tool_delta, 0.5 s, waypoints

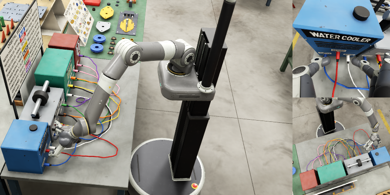R -354 1361 1076, -65 74 15, 7 -13 99, 61, tips 0 -44 166, 30 124 158, 0 41 169, -30 124 157. Base. Camera 1490, 6 67 74, 100 -9 0

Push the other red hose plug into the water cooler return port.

R507514385500500500499t500501500i500502499m500500500r500500500 B500500501
